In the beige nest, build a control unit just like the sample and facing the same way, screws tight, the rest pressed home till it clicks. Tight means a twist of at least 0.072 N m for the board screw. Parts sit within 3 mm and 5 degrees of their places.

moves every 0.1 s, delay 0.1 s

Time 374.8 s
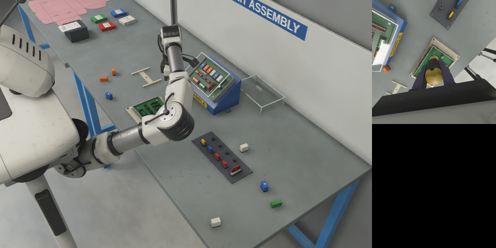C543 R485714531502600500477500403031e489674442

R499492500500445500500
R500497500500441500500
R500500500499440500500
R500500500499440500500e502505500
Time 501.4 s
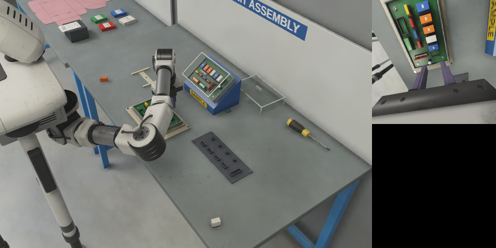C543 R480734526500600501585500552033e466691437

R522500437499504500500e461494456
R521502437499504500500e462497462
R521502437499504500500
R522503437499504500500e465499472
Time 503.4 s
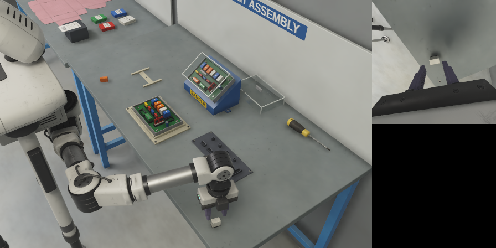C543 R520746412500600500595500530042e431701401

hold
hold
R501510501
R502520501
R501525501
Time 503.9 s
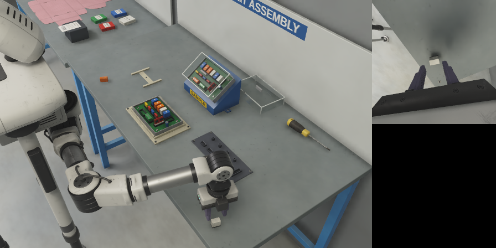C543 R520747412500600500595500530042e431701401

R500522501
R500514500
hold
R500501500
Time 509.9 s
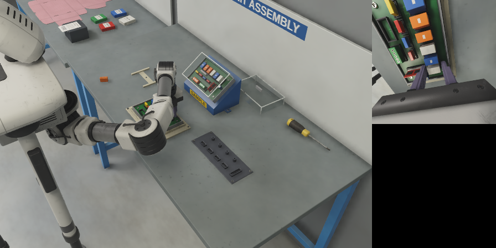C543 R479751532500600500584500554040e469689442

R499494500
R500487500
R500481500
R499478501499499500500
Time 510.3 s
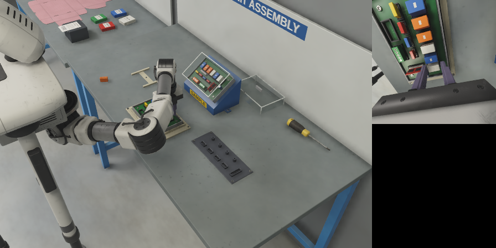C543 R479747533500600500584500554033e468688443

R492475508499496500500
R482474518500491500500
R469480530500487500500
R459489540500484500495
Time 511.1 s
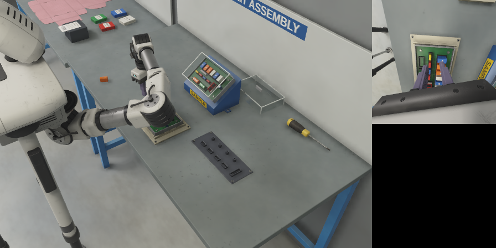C543 R453735557500600500561500579028e475683466

R454503545500484500500
R453503545501483500500
R453503544501483500500
R454503544500483501500
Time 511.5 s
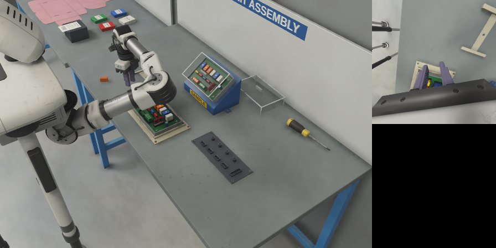C543 R432736576500600499540501592028e475682493

R454503545500483501500
R454504545501484500500
R454506544501484500500
R455510542501483500500
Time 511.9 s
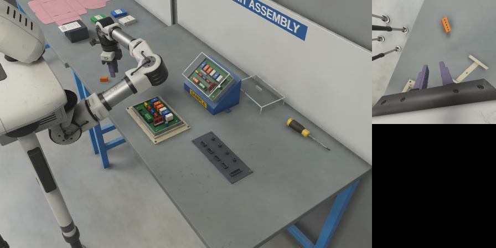C543 R412738595500600499516501599028e467683519

R462517536501485501500
R471522528501488501500
R484519516501493500500
R495512506501497500500
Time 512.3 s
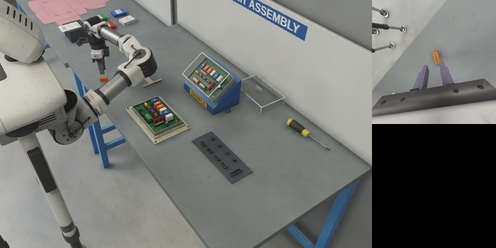C543 R397745609500600499495501600028e456688539

R500506501
R501503500500500500500
hold
hold
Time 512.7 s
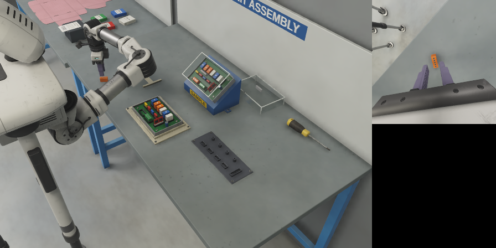C543 R396748609500600500494500600028e456690540

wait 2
R500510501500501500500
R501519502500502500500
R500521502
R500516500
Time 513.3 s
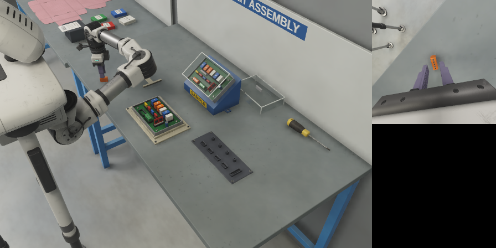C543 R397752610500600500496500600028e456692541

R500509500
R500504500
hold
hold
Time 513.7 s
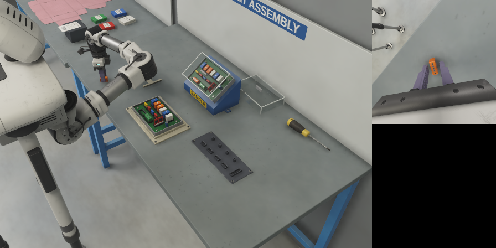C543 R397756610500600500496500600028e456694541

hold
R500500500500500500472
hold
hold
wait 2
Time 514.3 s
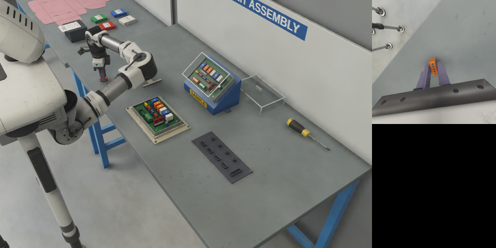C543 R397756610500600500496500600014e456694541

hold
R500498500
R500495500
R502489497500502500500
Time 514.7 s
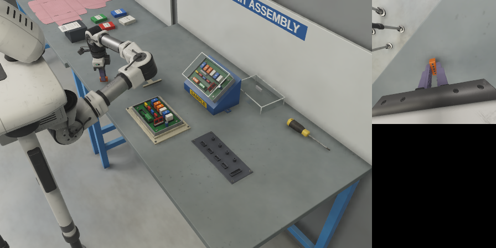C543 R397756610500600500496500600013e456694541

R506480493500506500500
R516475481501511500500
R528474465500517500500
R537478454500521500500
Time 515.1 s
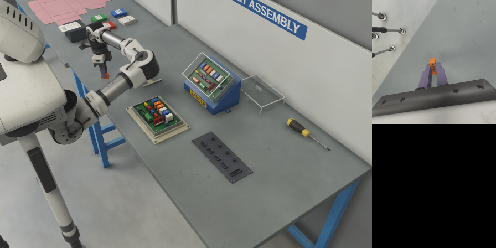C543 R401747604500600501508499600013e459689537

R540484449499522500500
R541488447499522500500
R542489446499522500500
R542490446499522500500e521510433
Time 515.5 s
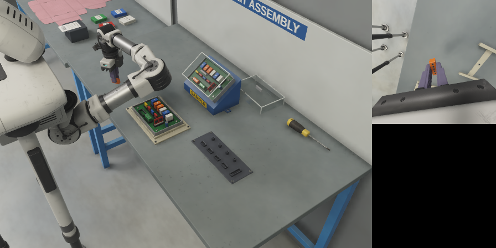C543 R419740582500600501539499592013e471683512

R542490447499523500500e516514433
R543492447499523500500e508508429
R542493446499522500500
R539499450500521500500
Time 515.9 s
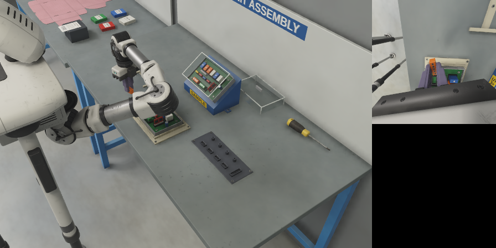C543 R437736560500600501568500574013e477686482

R534509457500518500500
R524515470499513500500
R512514485499507500500
R503509496499503500500
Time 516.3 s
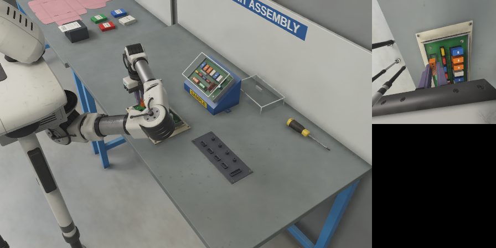C543 R450740544500600500583500556013e475689457

R500504500
hold
R500501500
hold
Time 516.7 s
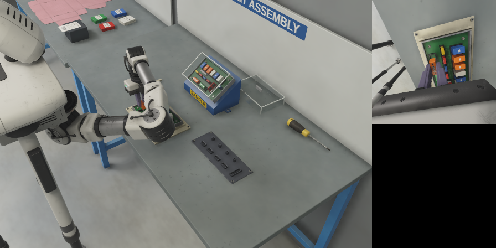C543 R450742543500600500584500555013e475690456

hold
hold
R500509500501500500500
R499517500
R499516500
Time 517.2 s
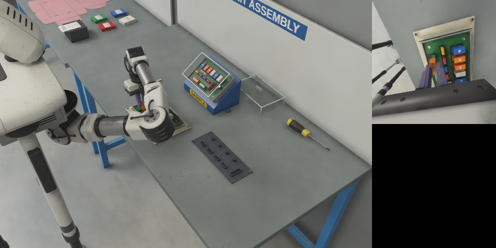C543 R450743544500600500584500555013e475691456

R500510500
R500507500
R500507500
R500506500
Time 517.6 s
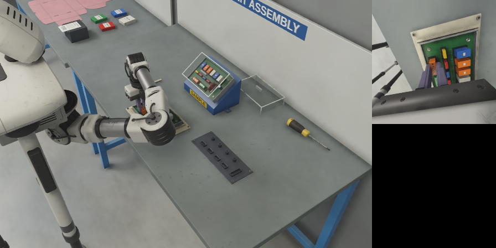C543 R450749543500600501584500555013e475693456

R500507500
R500508500
R500509501
hold
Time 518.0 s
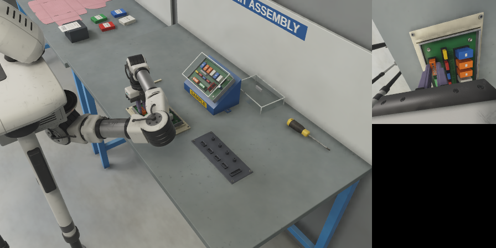C543 R450751543500600501584500555013e475694456

hold
R500503500
R500500500500500500515
R500499500500500500506
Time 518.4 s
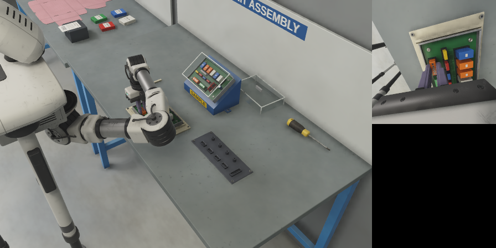C543 R450751543500600500584500555013e476694456

hold
hold
hold
hold
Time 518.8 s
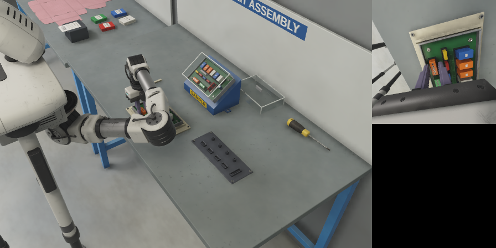C543 R450750543500600500584500555028e475694456

R500499500
R500493500
R500486500
R500481500
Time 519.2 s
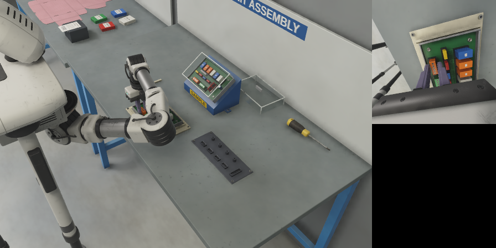C543 R450749543500600500584500555019e475693456

R500480500
R500485500
R500493500
R501498500
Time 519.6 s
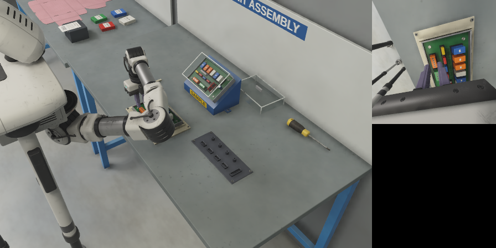C543 R450742543500600501584500555019e474690456

hold
R500500500
hold
B501499500
B507495500
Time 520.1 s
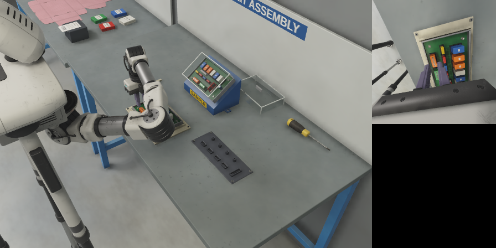C543 R450741543500600500584500555019e474689456

B517487500
B529478500
B539470500
B545466499
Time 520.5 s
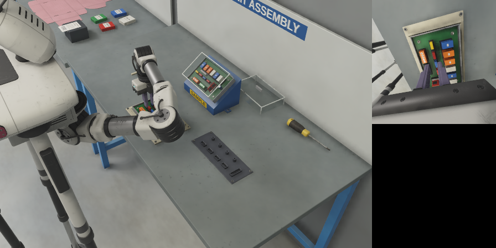C543 R461741543500600500584500555019e483689456

B546465499
B544467500
B538472500
B528479500
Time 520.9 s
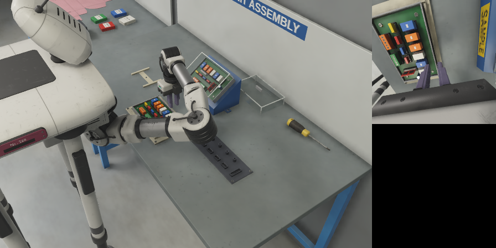C543 R486741541500600501584500555019e507690454

B516487500
hold
hold
hold
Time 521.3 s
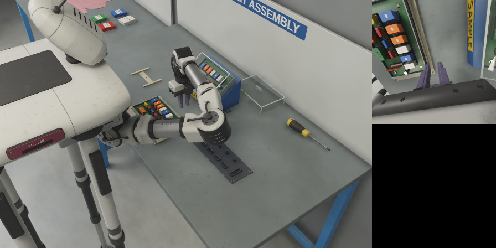C543 R493741541500600501584500555019e518690453

hold
hold
hold
hold
R501489500500500500504
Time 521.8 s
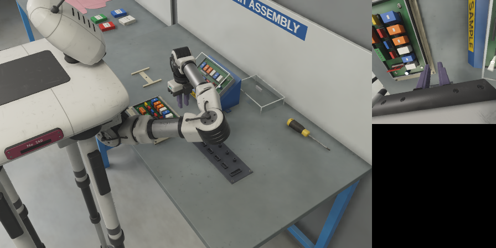C543 R493741541500600500584500555019e517689453

R503476501499501499500
R511461504498501498500
R520451508497501498500
R531451513496501498500
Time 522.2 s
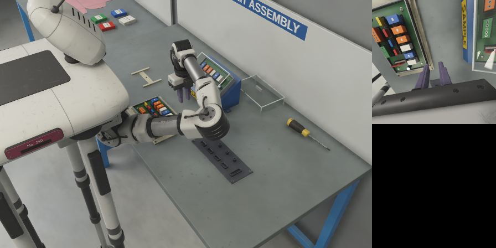C543 R495731541501600499584499554023e516685454

R540457518496502498500
R548466522496502498500
R553474523496501498500
R556482524497501498500
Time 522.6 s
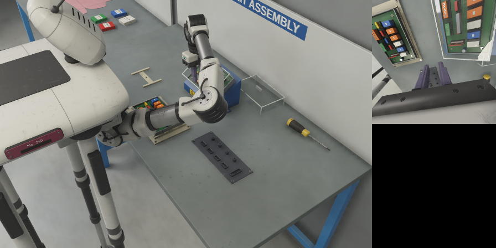C543 R511712549504600494585500552023e515676464

R558487525497501497500
R559492526496501497500
R560496526496502497500
R560502526497502497500
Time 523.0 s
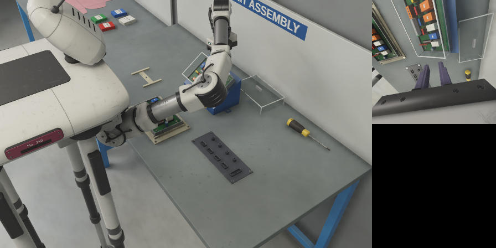C543 R535706559505599489586501551023e515674481

R559509525497501496500
R555519524497501496500
R551527523496501497500
R543539519496501497500
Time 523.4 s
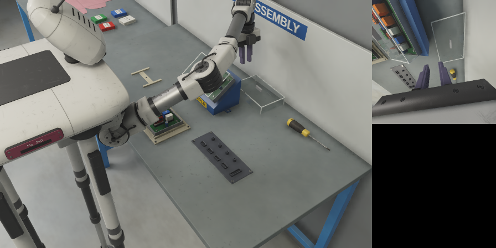C543 R559709570508598484587501549023e513678504

R534549515496501496500
R523552509497501496500
R513548505498500497500
R507534502498500498500
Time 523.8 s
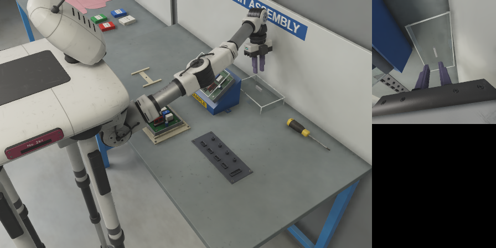C543 R574728577510597479588501547023e510690522

R503518501
R500508501
hold
hold
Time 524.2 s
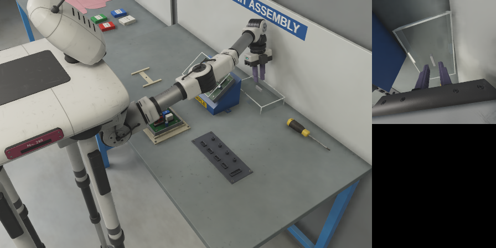C543 R575738577512597477588500547023e511694522

R500500500
hold
hold
R500511499500498500500
R499521498500496500500
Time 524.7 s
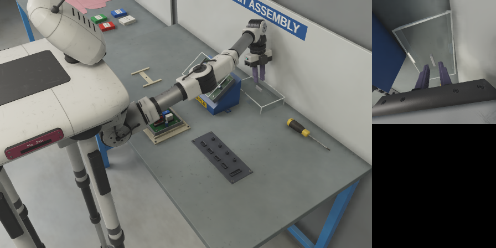C543 R575738577512597477588500547023e511694521

R500523497
R501517497
R501509498500499500500
R501503499
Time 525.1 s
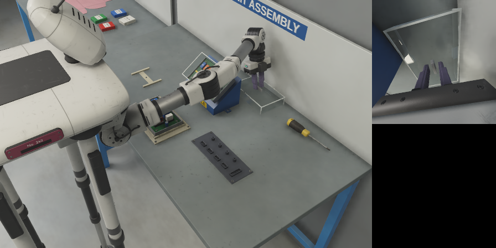C543 R575747576513597477587500550023e515697517

R500501499
hold
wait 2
R500500500500500500477
hold
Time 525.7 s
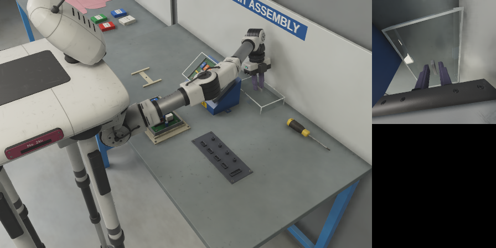C543 R575747576513597478586500551023e515698516

hold
hold
hold
hold
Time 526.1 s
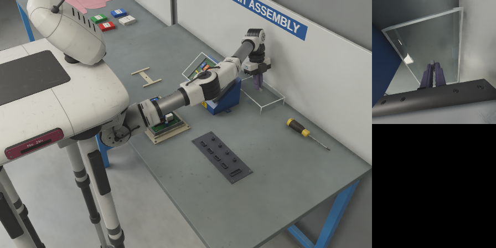C543 R576747576513597478586500551007e515698516

R500493499
R500480498
R503467489
R508459475
R515464459
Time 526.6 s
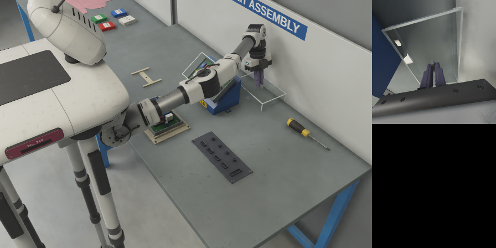C543 R576739574513597478586500551007e515694515

R521477448
R516488440500500501500
R503492437
R485492440500499500500
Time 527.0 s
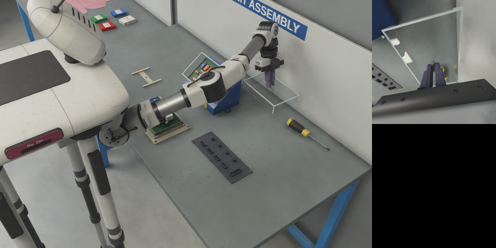C543 R583729553513597478586500551007e518687497

R467494447
R454495455
R446496461
R443496465500500502500
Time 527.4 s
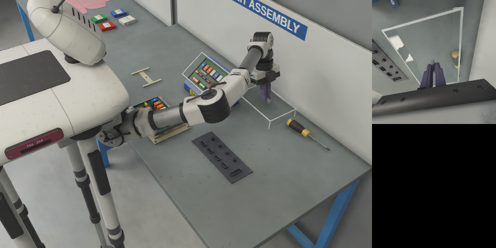C543 R572726530515596478585499552007e517681465

R442497467e480495449
R441497469500499501500
R439497472
R437497478
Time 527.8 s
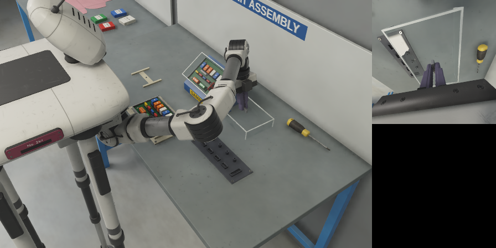C543 R547725515514597478585499553007e508678442

R436497484
R435498493500500501500
R434498503
R436498514
